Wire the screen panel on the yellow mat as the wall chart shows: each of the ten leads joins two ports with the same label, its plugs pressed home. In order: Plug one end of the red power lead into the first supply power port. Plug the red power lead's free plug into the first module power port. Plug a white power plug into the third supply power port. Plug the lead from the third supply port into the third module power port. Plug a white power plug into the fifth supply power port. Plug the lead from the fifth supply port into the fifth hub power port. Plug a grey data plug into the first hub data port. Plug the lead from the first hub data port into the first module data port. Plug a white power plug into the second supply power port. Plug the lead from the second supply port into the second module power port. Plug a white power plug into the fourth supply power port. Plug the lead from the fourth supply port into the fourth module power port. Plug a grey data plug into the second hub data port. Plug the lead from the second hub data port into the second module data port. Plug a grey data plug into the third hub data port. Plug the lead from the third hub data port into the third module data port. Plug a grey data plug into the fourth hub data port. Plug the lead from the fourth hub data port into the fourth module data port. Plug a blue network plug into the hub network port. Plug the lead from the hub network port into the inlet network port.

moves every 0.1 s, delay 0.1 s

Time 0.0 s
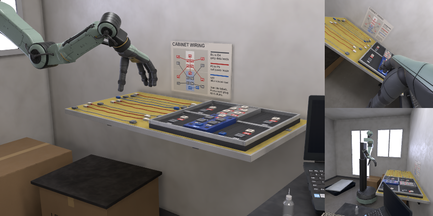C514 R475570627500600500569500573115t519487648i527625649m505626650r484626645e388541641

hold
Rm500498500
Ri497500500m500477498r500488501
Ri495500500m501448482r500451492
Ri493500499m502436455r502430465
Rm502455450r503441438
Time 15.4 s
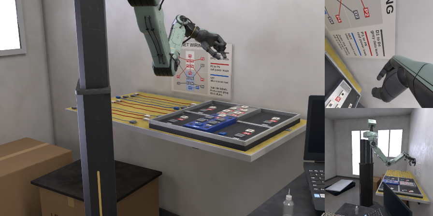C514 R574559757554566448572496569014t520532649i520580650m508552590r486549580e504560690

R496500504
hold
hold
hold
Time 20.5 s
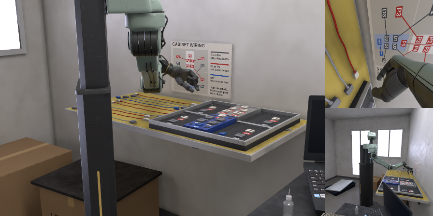C514 R543608788559559445569499573014t520532649i520580650m508552590r486549580e488582711

R489524512499498500500
R495523506
R501516500
R503511497
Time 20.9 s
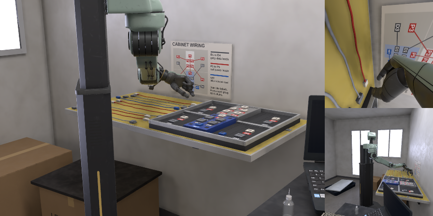C514 R537618794561557445567501574014t520532649i520580650m508552590r486549580e485573716

R503505498
R501502499
hold
R500500500
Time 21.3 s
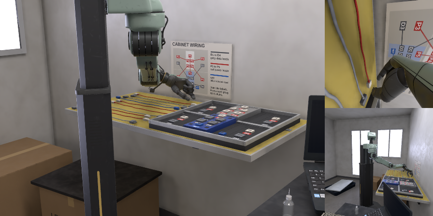C514 R538621793561557445567500575014t520532649i520580650m508552590r486549580e486575715

hold
hold
R504501497
R507504495
R507510494
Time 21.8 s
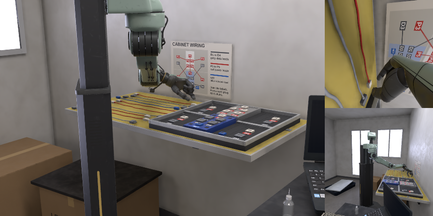C514 R538621793561557445567500575014t520532649i520580650m508552590r486549580e486576714

R505514496500501499500
R502514498
R500510499500500500500
R499507499
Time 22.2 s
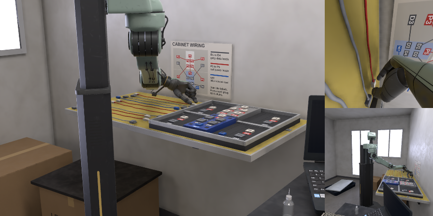C514 R541627791561557445567500574014t520532649i520580650m508552590r486549580e487578714

R500504500
R500502500
Rt500501500
hold
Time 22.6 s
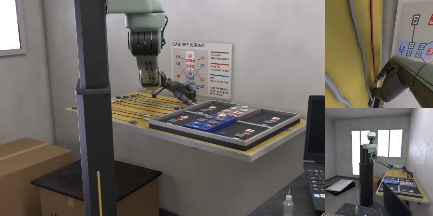C514 R541628791561557445567500574014t519532649i520579650m508552590r486549580e487577714

hold
Rt500504500i500496500
Rt500506500i501494500
Ri501494500
Rt500505500i501492500
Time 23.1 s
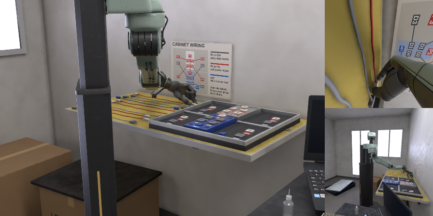C514 R541628791561557445567500574010t519536649i520578651m508552590r486549580e487577714

Rt500505500i501491499
Rt500505500i501490499
R500503499t500501499i501493498
Rt501508497i502487496m500500498r500500498
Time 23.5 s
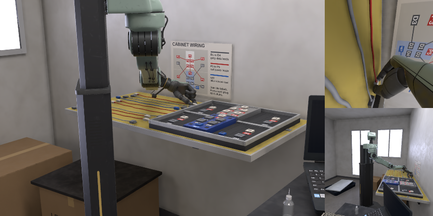C514 R541628791561557445567499574004t519540649i521575652m508552590r486549580e487577714

Rt501515495i503481494m500499496r500500496
Rt502519494i504477492
R499500499t502517494m500500496r500500496
R499494499m500500496r500500497
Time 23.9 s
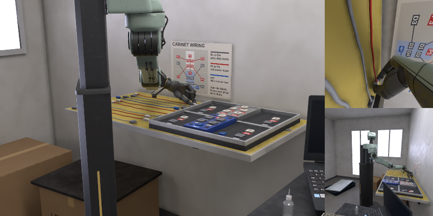C514 R541628792561557445567499574002t519542648i521574651m508552587r487549576e487577714

R500485499m500500496r500500497
R500476499t502512496i502485495m500500496r500501497
R500473499t501508498i501490497m500500496r500501497
R500477500m500500496r500501497
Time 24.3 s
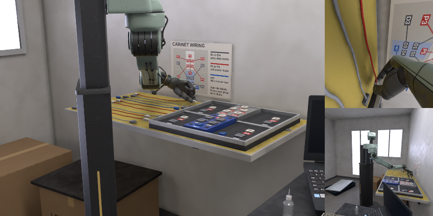C514 R541622791561557445567500574003t519540648i521572651m508552582r486549572e487580713

R500486500m500500497r500501497
R500494500m500501497r500501497
Rt502510497r500501498
Rm500502498r500501499
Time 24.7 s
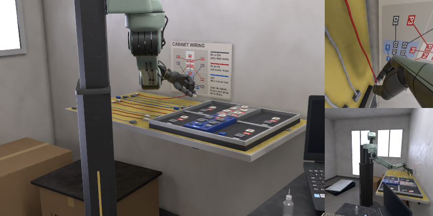C514 R541615791561557445567500574004t519539649i521572651m508552578r486550569e487580713

hold
hold
R500498500
R500494500e500494500
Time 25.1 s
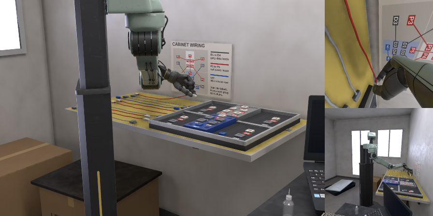C514 R541615791561557445567500574005t520540648i521573651m508554576r486551567e487579713

R500488499e500487500
R500482499e500481500
R500478499e500479500
R500473500e500478500
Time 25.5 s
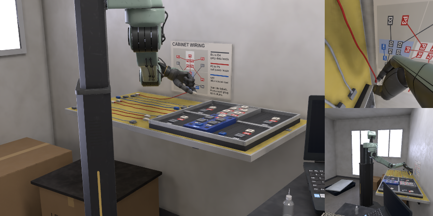C514 R541610791561557445567500574005t520540648i521573651m508554575r486551567e487574713

R500474500e500478500
R500476500e500478500
R500479500e500479500
R500481500e500480500
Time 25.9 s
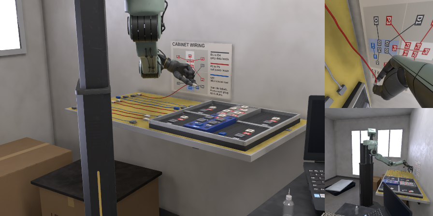C514 R541599791561557445567500574005t520540648i521573651m508554575r486551567e487565713

R500481499e500480500
R500478499e500479500
R500477500e500478500
R500480500e500479500
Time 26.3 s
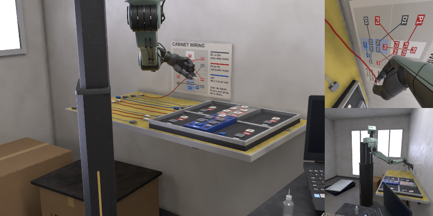C514 R541591791561557445567500574005t520540648i521573651m508554575r486551567e487556713

R500480500e500479500
R500480500e500479500
R500480500e500479500
R500483499e500480500
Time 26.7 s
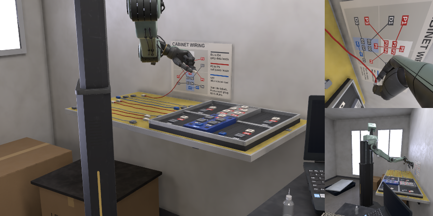C514 R541582791561557445567500574005t520540648i521573651m508554575r486551567e487546713

R500488499e500482500
R500494500
hold
hold
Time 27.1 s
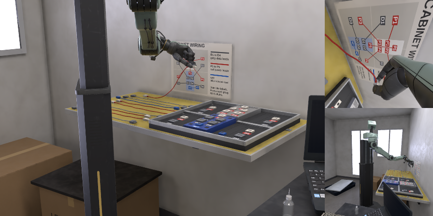C514 R541575791561557445567500574005t520540648i521573651m508554575r486551567e487539713

hold
hold
hold
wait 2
R505501494
